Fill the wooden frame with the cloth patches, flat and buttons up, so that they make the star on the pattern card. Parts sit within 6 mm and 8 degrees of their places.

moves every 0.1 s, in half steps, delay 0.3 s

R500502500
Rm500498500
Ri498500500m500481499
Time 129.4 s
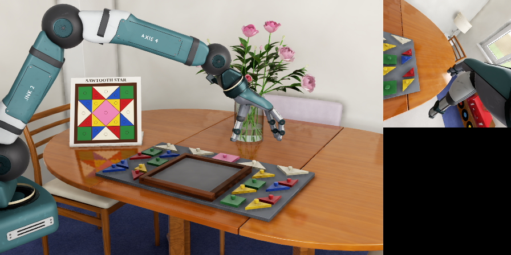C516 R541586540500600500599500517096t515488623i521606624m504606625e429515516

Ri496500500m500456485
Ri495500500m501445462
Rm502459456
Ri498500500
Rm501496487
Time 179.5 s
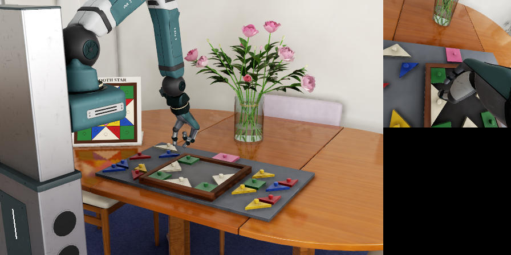C516 R488624639457589514589540521011t515528624i515566625m506543574e472482604

R473502451479594527500
R471504451475594524500
R470506454472594520500
R470508456468594514500
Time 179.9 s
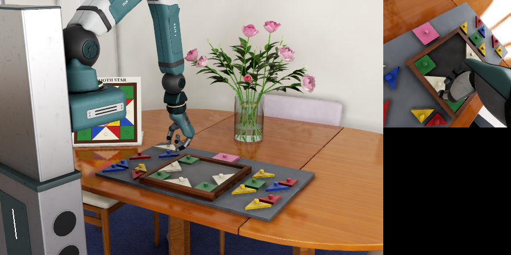C516 R483623630454580538570559459011t515528624i515566625m506544574e471480602

R466510456463592509500
R466514458460586505500
R471518466462576501500
R478524473467558498500
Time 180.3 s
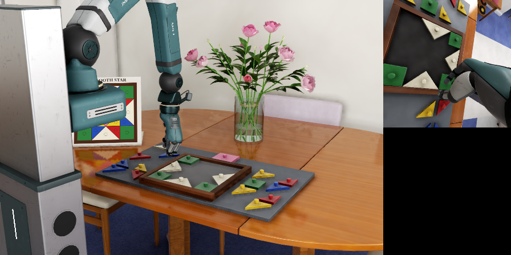C516 R478624620473584547518552416011t515528624i515566625m506544574e470480603

R486528484479536497500
R493528491490518497500
hold
hold
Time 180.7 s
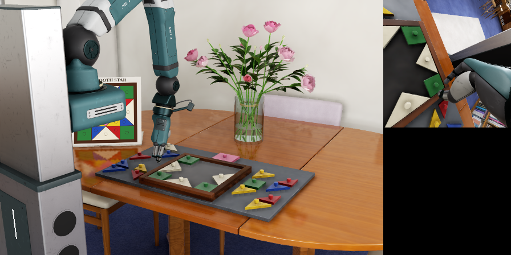C516 R473628612493594533474530408011t515528624i515566625m506544574e469485608

hold
R502502516506484501500
R505500536516466502500
R506498558527446502500
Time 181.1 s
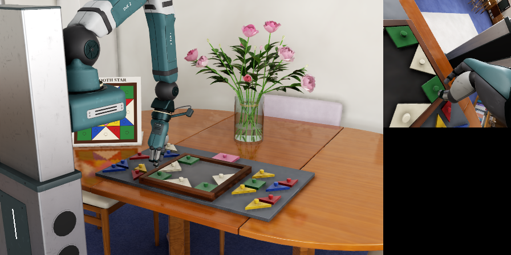C516 R472630612495595530470528409011t515528624i515566625m506544574e470487609

R508498572533432502500
R509498582534422499500
R512498585536416495500
R512500589533414491500
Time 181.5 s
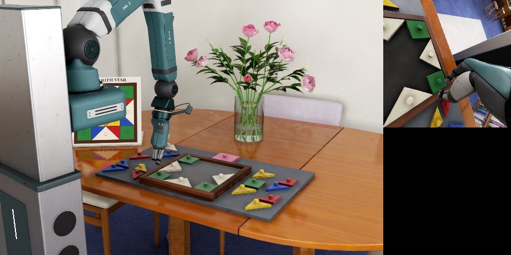C516 R473630621484590540495540408011t515528624i515566625m506544574e467486610

R510500589531414488500
R510500591528416484500
R508502592528416482500
R506504592525416478500
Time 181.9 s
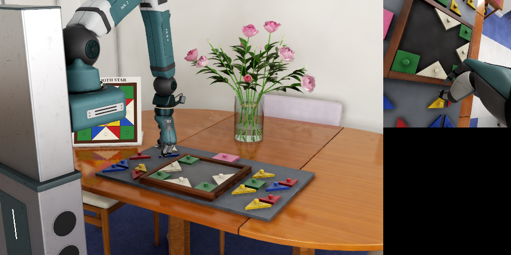C516 R474629639461581543546558433011t515528624i515566625m506544574e465486612

R506504592523416475500
R504504592522416471500
R502506591520416467500
R500506593519418463500
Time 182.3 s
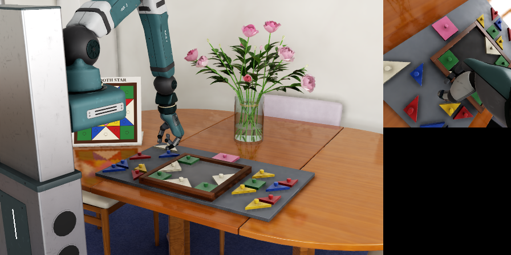C516 R475629657449581530581557484011t515528624i515566625m506544574e462490616

R498508593517420461500
R498510591516422457500
R498512587516426455500
R496516577512436458500
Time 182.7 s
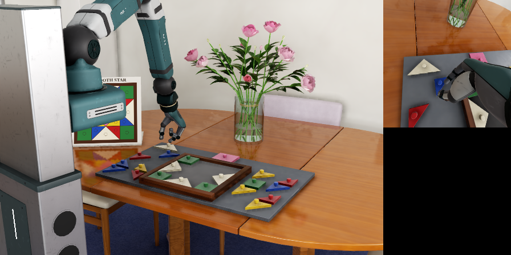C516 R476630676457590512584535542011t515528624i515566625m506544574e459496621

R496522561509448464500
R497526539507468477500
R499528520504484487500
R499518508
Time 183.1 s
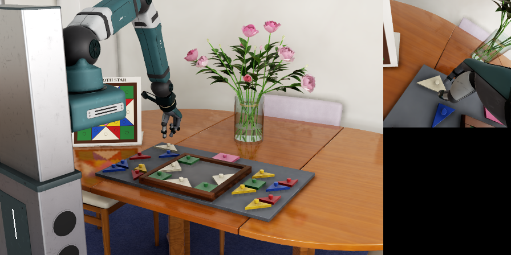C516 R477632692482598504558508581011t515528624i515566625m506544574e457505625

hold
hold
hold
R500518500502500500500
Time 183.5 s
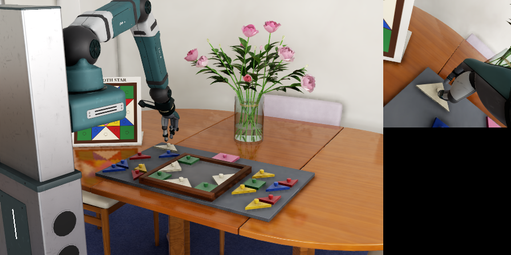C516 R477636697490599504549501587011t515528624i515566625m506544574e456509627

R500532500
R500536500
R500528500t500504500i500496500
R500518500
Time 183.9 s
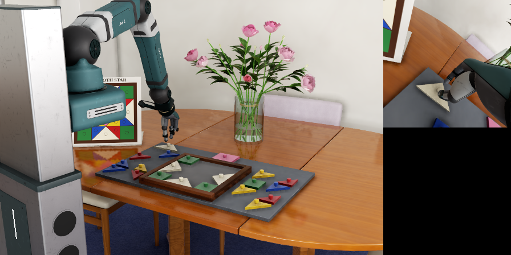C516 R477638696490599505549501587011t515528624i515566625m506544574e456512627

hold
Rt500503500i500496500
Rt500503500i500496500
Rt500503500i500496500
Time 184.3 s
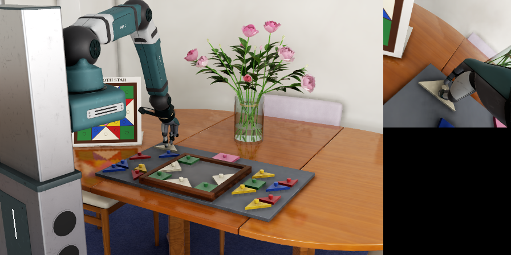C516 R477643697490599505549500587006t515532624i515562625m506544574e457515628

Rt501500500i500499500
R502498500500502502500t501504498i501495498m500500498
R504476497499504504500t501505498i501494498m500500497
R509452491497512508500t500507498i501494498m500500497
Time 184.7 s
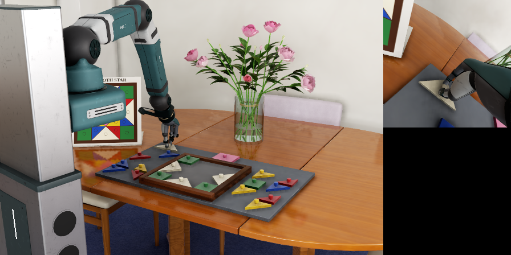C516 R477643697490599505549500587004t515533624i515560626m506544574e457515628

R525440472491534523500m500500497
R538446452485560540500m500500497
R549460443480578547500m500500497
R552472438478584547500m500500497
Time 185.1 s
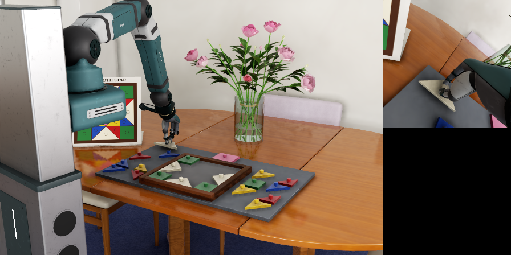C516 R478636695485599505555504583003t515534624i516559625m506544572e458507625

R552482434476588544500
R551486432475590540500m500500497
R551492431473592536500
R549496431470594532500
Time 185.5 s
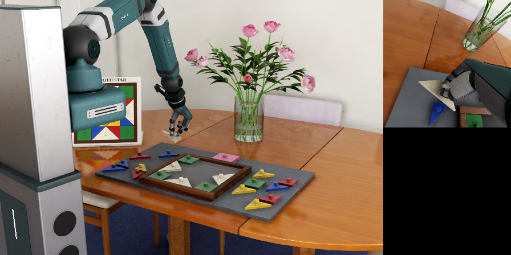C516 R486628684457590509584536541003t515534624i516559625m506544568e464499619

R547498433468594529500
R545502433465592525500
R545504433463592521500
R543508434460592518500
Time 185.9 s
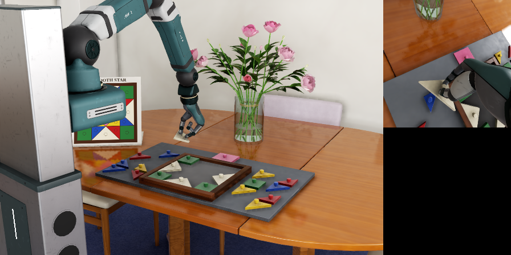C516 R496626670447581526577559476003t515534624i516559625m506544566e471498615

R542508436457592512500
R540508438453590508500
R538504440448590507500
R539504442446586503500
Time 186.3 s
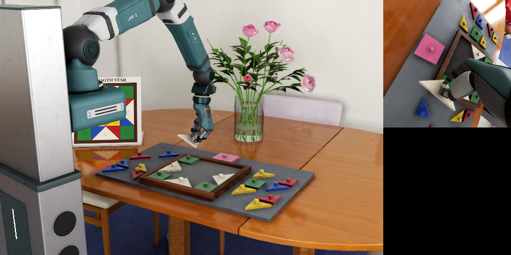C516 R505626657457582537534553422003t515534624i516559625m506544566e479503612

R537512447445578499500
R534528451447568499500
R524544467464546499500
R510554485480522499500
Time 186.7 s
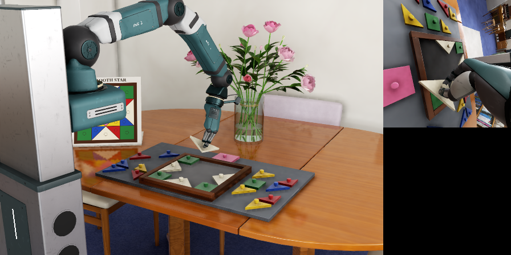C516 R515627644475593527476521405003t515534624i516559625m506544566e486515609

R498546498
R489536506498500498500
R489528508
R493522505
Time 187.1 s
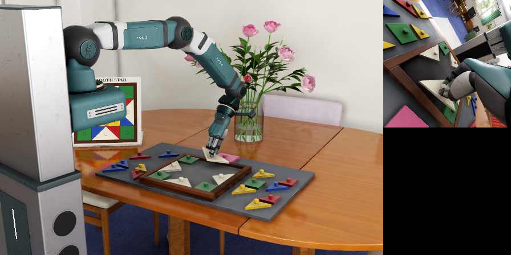C516 R519635637481597511451500413003t515534624i516559625m506544566e488532609

R496514503
R500508502
hold
hold
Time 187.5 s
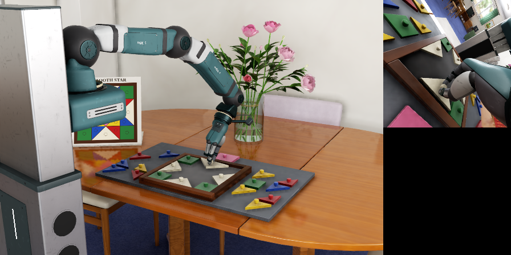C516 R517640638481598511451500413003t515534624i516559625m506544566e487535610

hold
R501502504502496502500
R499502508
R498502512
R498502512498498500500t501504499i501496499m500500499
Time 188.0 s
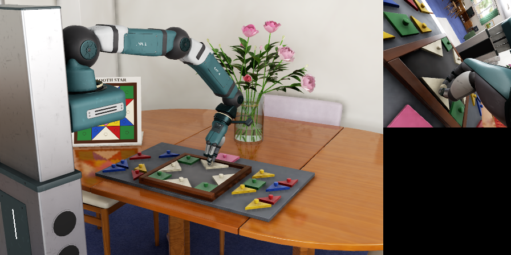C516 R517640638481598511451500413003t515534624i516559625m506544566e487535610

R501504508t500501500i500499500
Rt500499500i500501500m500500501
R502504500t500497500i500503500m500500501
Rt500497500i500503500
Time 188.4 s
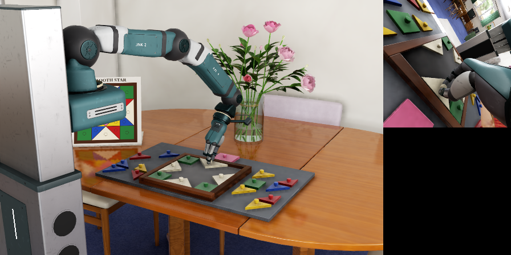C516 R516640641480598510453500412003t515534624i516559625m506544565e486538611

Rt500497500
Rt500499500
R502500500502500500500i499503500
R505482495506496501500
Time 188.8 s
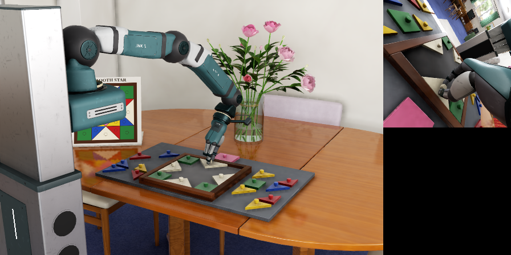C516 R516640641480598510453500412007t515531624i516561625m506544566e486538611

R511462488516488502500m500500501
R523458473539468503500t500499500i500501500m500499503
R535466457557448502500m500498504
R543474448564434497500i500501500m500499504
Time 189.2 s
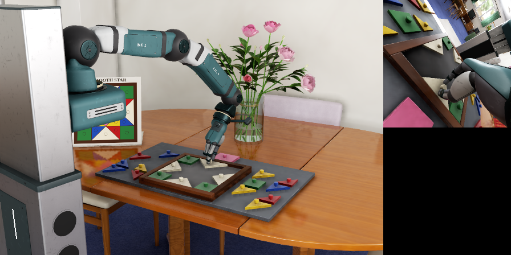C516 R517637640480597513455502411009t515530624i515564625m506544566e487530610

R545482447561426490500m500499503
R544490452554420483500m500500502
R542494454547418475500m500500502
R542498456538416471500
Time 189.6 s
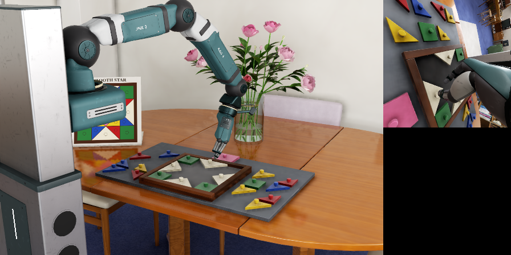C516 R524630632470586540491539408009t515529624i515565625m507542570e492506599

R543500458529414464500m500501502
R543502458523412459500
R541504460514412454500
R539506460505414451500m500501501
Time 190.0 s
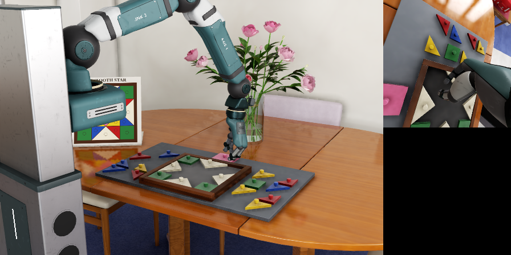C516 R533629622458579544548561437010t515529624i515565625m507542572e495497588

R537510461497416450500
R535512461489418447500
R531516463483422446500
R528520466479432450500
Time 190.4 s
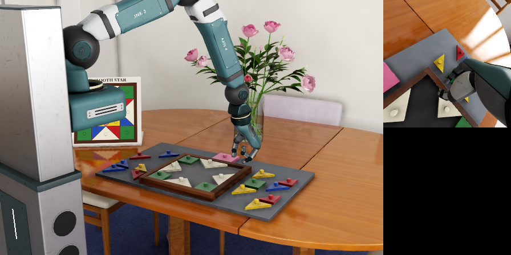C516 R541629613464590525591540487010t515529624i515565625m507543574e497494582

R523524473480446456500
R514526482486466472500
R507528491492484485500
R503520495
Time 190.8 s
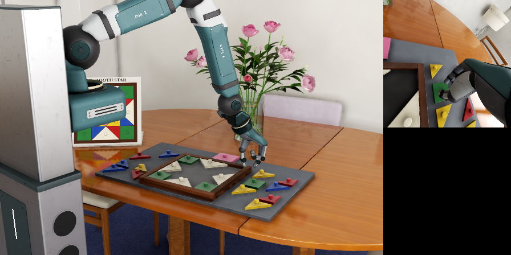C516 R549633605492600500594508534010t515529624i515565625m507544574e500497580

hold
R500502500500500500500
hold
R500504502
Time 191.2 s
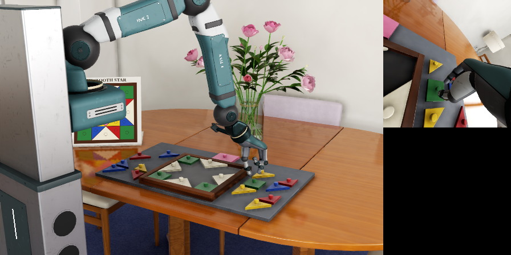C516 R550637603502600495590500544010t515529624i515565625m507544574e501501580

R500516502
R500528502498498500500
R500532502
R500528500t500503500i500496500
R500518500
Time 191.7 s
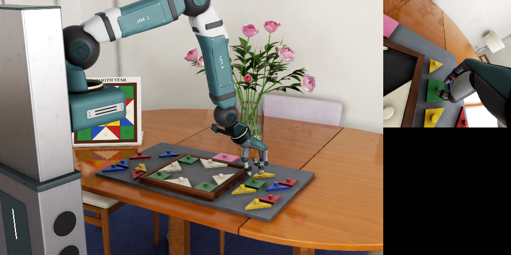C516 R550638603502600495590501545010t515529624i515565625m507544574e502503580

R500508500t500503500i500496500
Rt500503500i500496500
Ri500496500
Rt500503500i501496500
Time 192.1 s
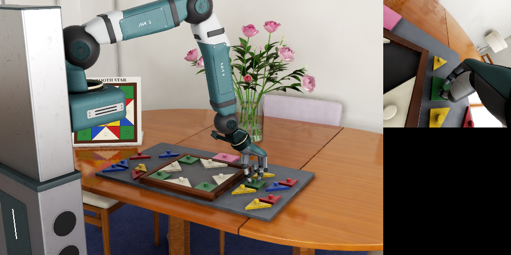C516 R551643603502600494589501545006t515531624i515562625m507544574e503507581

Rt500501500i500498499
R500500500t501505499i501495498m500500497
R500480500
R497454506502500500500t501507498i501494498m500500497
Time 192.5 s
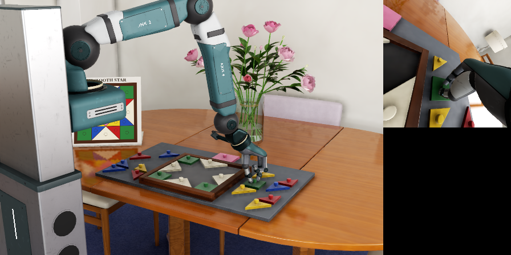C516 R550643603502600494589501545004t515533624i516560626m507544574e503507581

R477436527506500501500m500500497
R459434552509500505500t500506498m500500497
R439454575513500506500m500500497
R431480586515500508500
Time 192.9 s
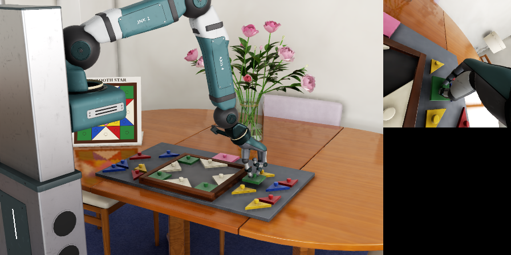C516 R549635605502600496589500545003t515534624i516559625m507544571e500499581

R438508579513500508500m500500497
R454526563511500507500
R473536536
R486534516m500500498
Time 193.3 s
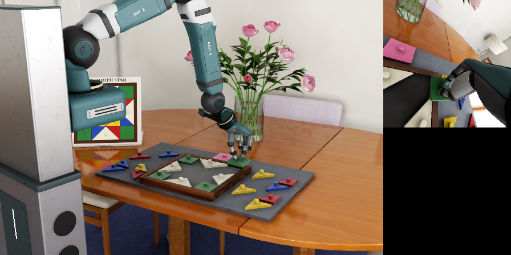C516 R536629621497600505589500545003t515534624i516559625m507544567e493493589

R497522506
R498512502
hold
R500504500
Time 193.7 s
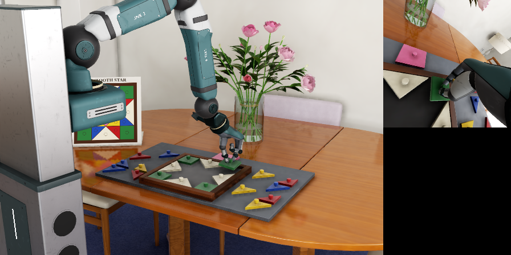C516 R533635626496600508589500545003t515534624i516559625m507544565e493499593

hold
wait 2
R500504500500502502500
R500508500
R500516498
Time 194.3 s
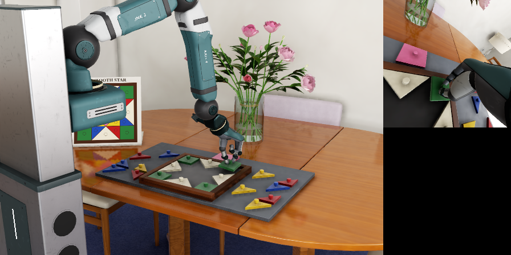C516 R533635626496600508589500545003t515534624i516559625m507544564e493499593

R500522500
R498522502502502500500
R497518505
R498512502
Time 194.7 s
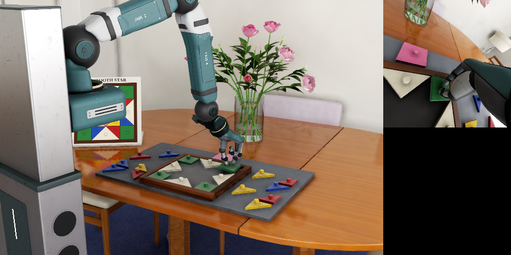C516 R533638626495600508590501544003t515534624i516559625m507544564e494501594

hold
hold
hold
hold
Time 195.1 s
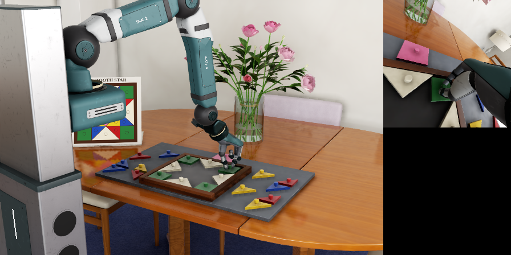C516 R532640627495599509590501544003t515534624i516559625m507544564e494503595

R504502501500502500500
R510500503
R514500502
R514502502t501504499i500496499
R508504501t500501500i500499500
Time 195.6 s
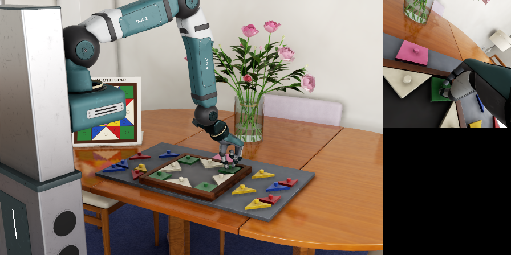C516 R533640627495599509590501543003t515534624i516559625m507544564e494503594

R504504501t500499500i500501500
Rt500497500i500503500
R502504500t500497500i500504500
Ri500503500
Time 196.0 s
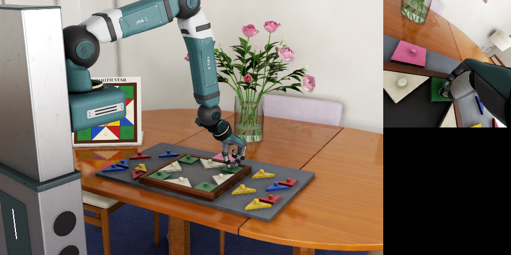C516 R535640627495599509590501543004t515532624i516559625m507544564e495504594

hold
R500498500i500501500m500499504
R504480497t500499500i499502500m500500504
R511462490498500498500
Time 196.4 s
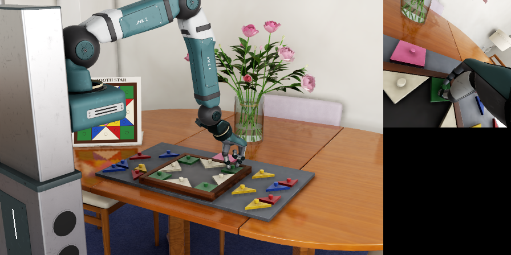C516 R535640627495599509590501543009t515530624i516563625m507544564e495504594

R534458467491496495500m499500502
R559468442487494492500m499500502
R577482427482492488500
R584492420480492489500m500500502
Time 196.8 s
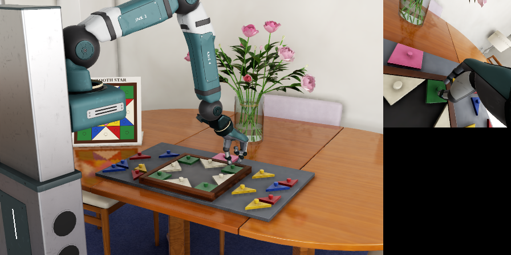C516 R538634624496600507590500544010t515529624i515565625m507544568e494499591

R584502418480492489500m500500502
R582506420481490491500m500500502
R570514432483492492500m500500502
R555522446487494494500m500500502
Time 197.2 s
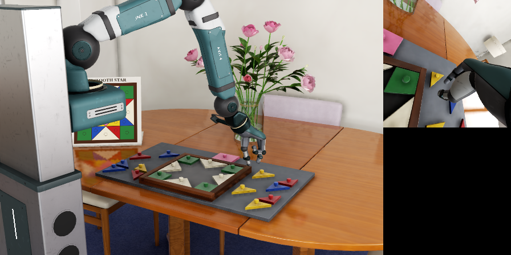C516 R555631608504600494587499549010t515529624i515565625m506543570e499498581

R532528465491496495500m500500502
R512526484m500500502
R503516494
hold
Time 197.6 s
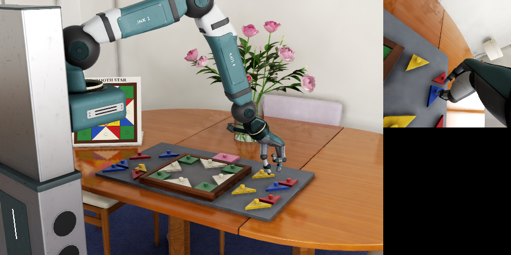C516 R567635597509598484585501553010t515529624i515565625m506543573e504504575

hold
hold
R500516502
R500530502
R498536502
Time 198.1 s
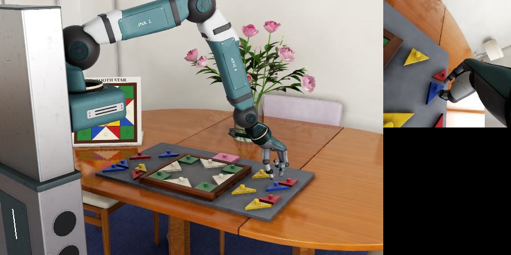C516 R567636596509598484585501553010t515529624i515565625m506543574e504505575

R498530500t500504500i500496500
R500518500
Rt500504500i501496500
Rt500504500i501495500
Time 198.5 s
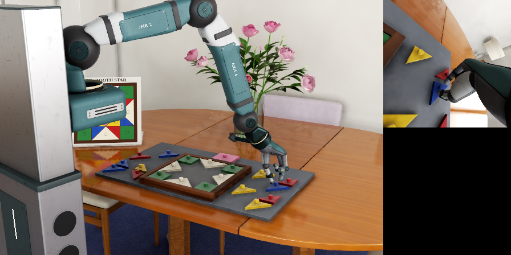C516 R567642596509598484585501553010t515529624i515565625m506543574e506510575

Rt500499500
Ri500495500
Rt500503499i500498499
R498500500t501508498i501495498m500500498
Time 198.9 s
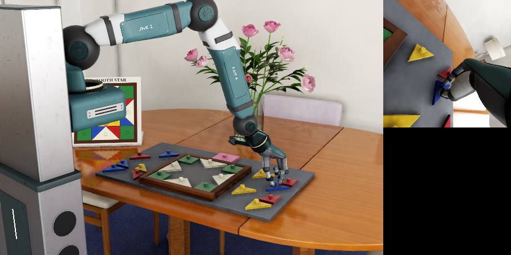C516 R567643596510598484585501553004t515533624i516560626m506543574e506511575

R496478501t501507499m500500497
R488454504502502502500t500504499i500497499m500500497
R453442508505504503500m500500497
R415446516508504503500t500503499i500498499m500500497
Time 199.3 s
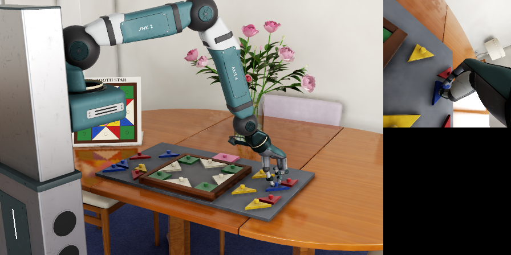C516 R567642596509598484585501553003t515533624i516559625m506543573e505509575

R388462521511504505500
R376478523513506506500
R372490523513504508500t500502500
R370494526513502508500i500498500m500500501
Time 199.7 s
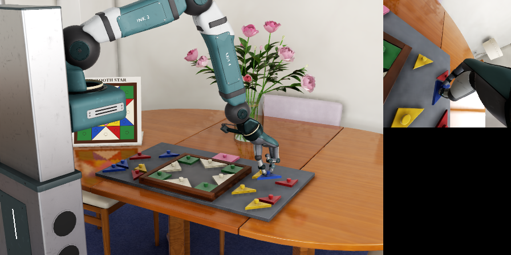C516 R555631599508599488586499551003t515533624i516559625m506543569e499495577

R369498528513500508500
R371500528513500508500
R370504526512498511500t500503499i501496499
R372510525512496511500
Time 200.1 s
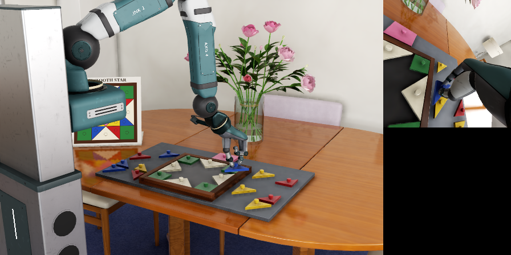C516 R528628604503600497587499549004t515533625i516560625m507543569e493489584

R380522526511494509500
R396534524509492509500i500497499
R432546517
R467550511503498504500
